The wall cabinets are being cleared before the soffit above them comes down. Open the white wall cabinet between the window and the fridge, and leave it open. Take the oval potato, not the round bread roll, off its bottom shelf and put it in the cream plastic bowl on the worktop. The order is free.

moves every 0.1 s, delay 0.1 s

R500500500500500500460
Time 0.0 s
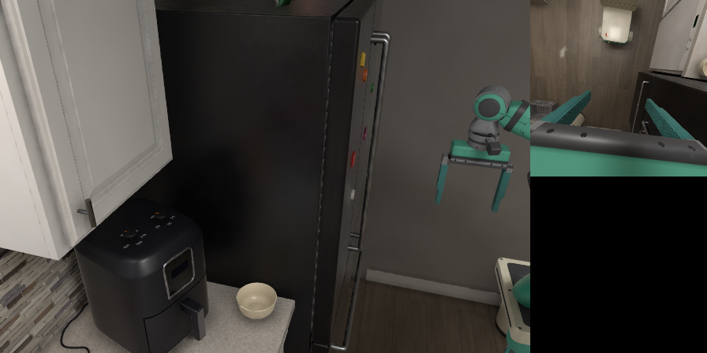C528 R633655494500600500405500530128e704619438

R492499497502502501460
R481496494504506503460
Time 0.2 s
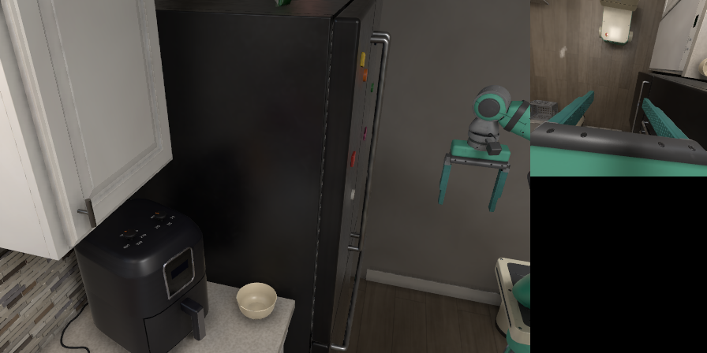C528 R632655494499600501405499531088e704619438

R467493489507509505468e497498502
R456491485509512507500e495499506
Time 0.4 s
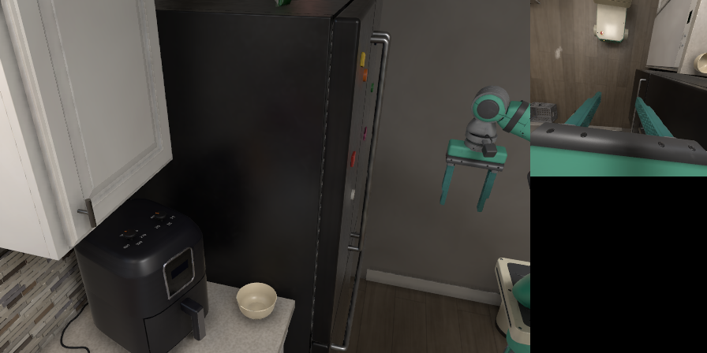C528 R625653491496600506407494537057e703618438

R450490483509514508500e493501511
R449490483509515510500e491499511
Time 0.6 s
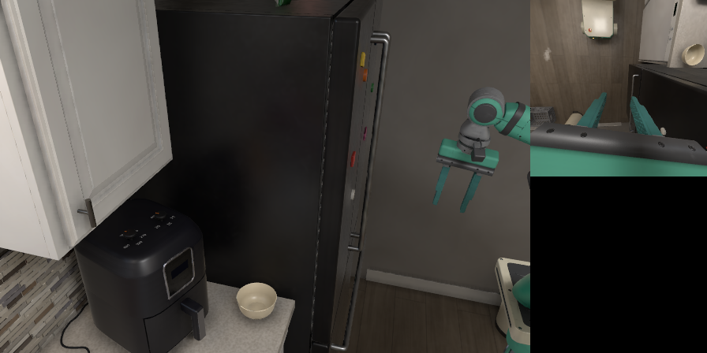C528 R614651488492599514412486546056e701618440

R448490483509514512500e489501515
R449489482508514512500e486502518
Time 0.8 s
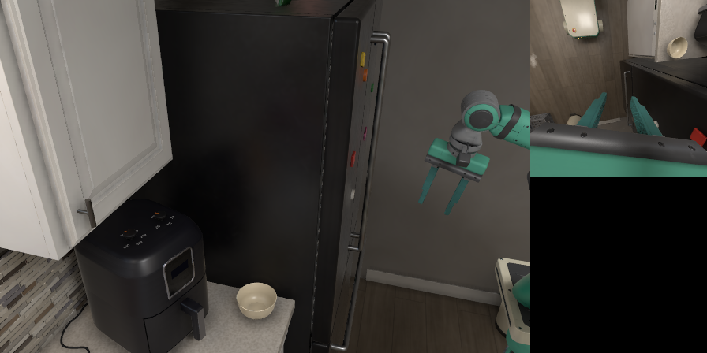C528 R603649484486596523419476554056e699617443

R448489483506513513500e480506526
R448489482506513514500e476508530
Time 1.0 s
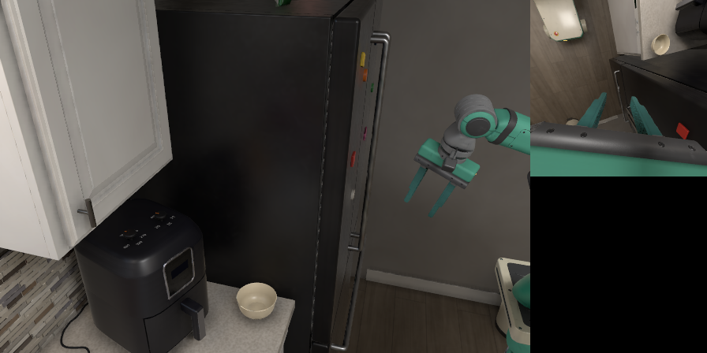C528 R591647480480593529428466560056e694618448

R448489482505512515500e472507531
R449488482505512516500e469503527
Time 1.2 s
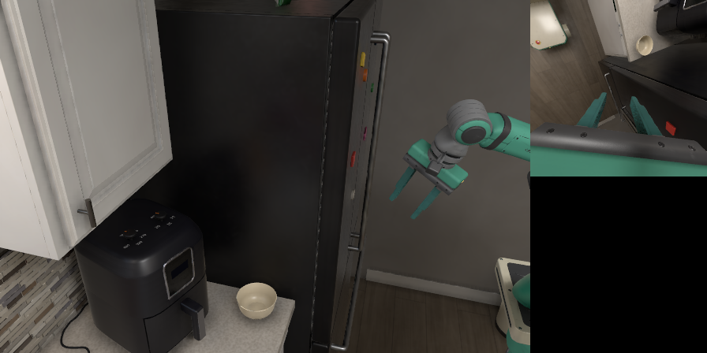C528 R580644476473589536438456565056e688619455

R449489483504512516500e466501526
R448489481503511517500e461502527
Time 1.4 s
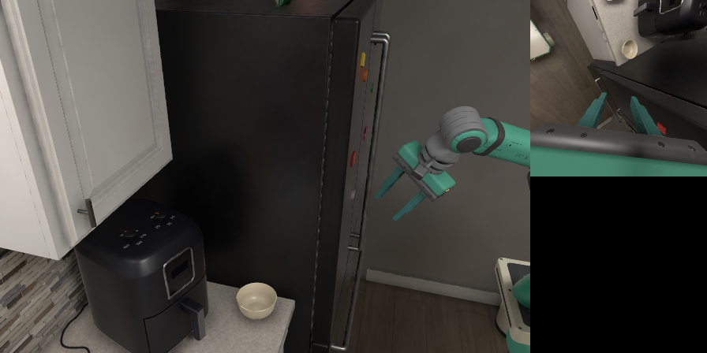C528 R569642472466585542450447569056e680619460

R448488481502510517500e458501525
R449488481501509518500e455501523
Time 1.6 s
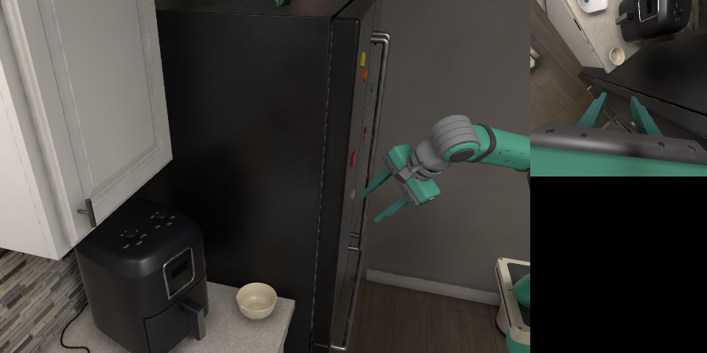C528 R557639468459579546463440571056e671619466

R448488481501508518500e450505524
R448488481500508518500e451502519
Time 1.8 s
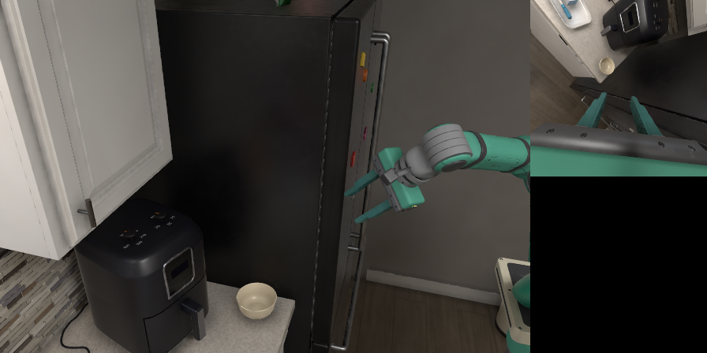C528 R546636464452573549476435572056e660619471

R448488481499507519500e449502516
R449487480498506519500e450503513
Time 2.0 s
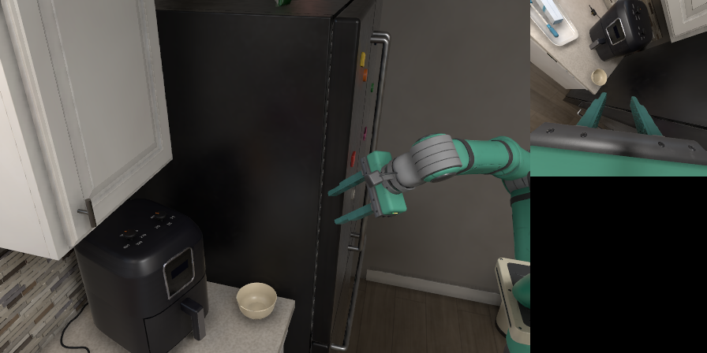C528 R535634459446566552490433574056e649619474

R449488481497505519500e446508512
R449487480497504520500e446509510
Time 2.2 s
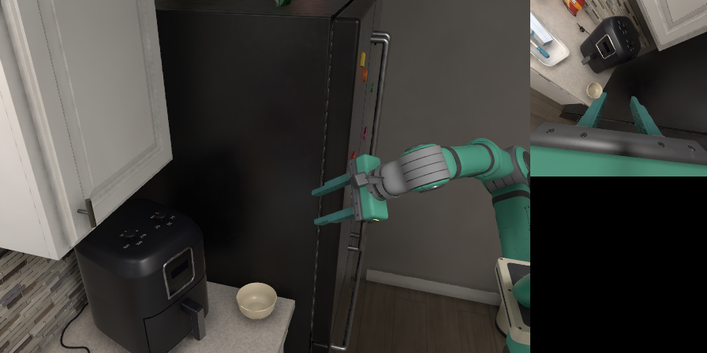C528 R523631455439559553502434575056e637620477

R449488480496504520500e453504504
R449487479496503520500e455503500
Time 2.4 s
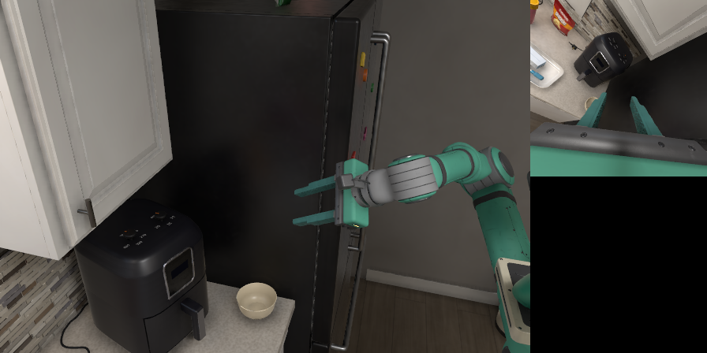C528 R512628451432551553514438577056e626621478

R449487479495501519500e447515503
R449487479494500519500e448519502
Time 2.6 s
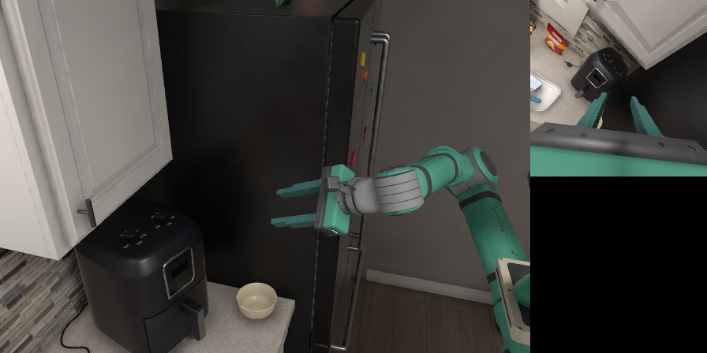C528 R501625446427543553524444579056e614624478

R449487479493499519500e455514498
R450487479493498519500e459512496
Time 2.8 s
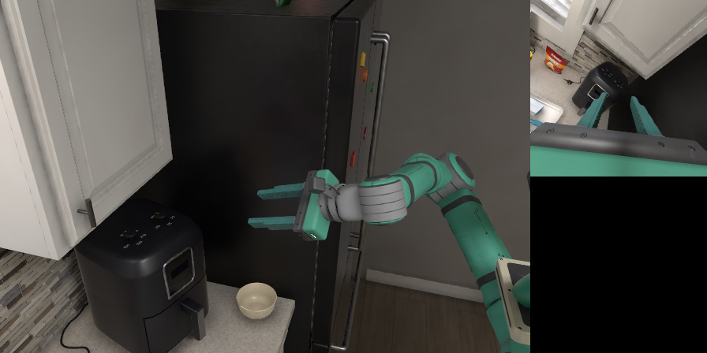C528 R489623441421535550531452582056e604627477

R450487479492498518500e460514495
R450487478492497518500
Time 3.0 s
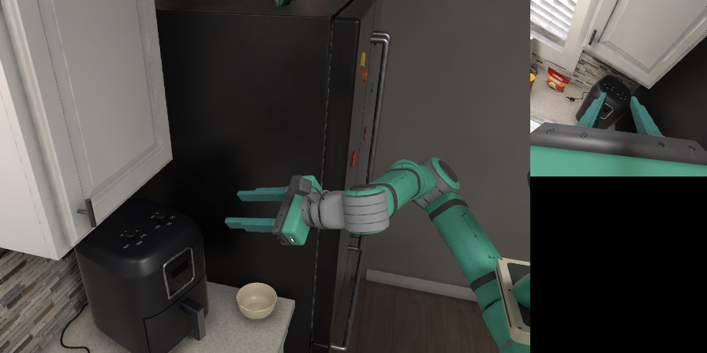C528 R478620437416527547536462585056e595629476

R450487478491495518500
R450487478491494517500
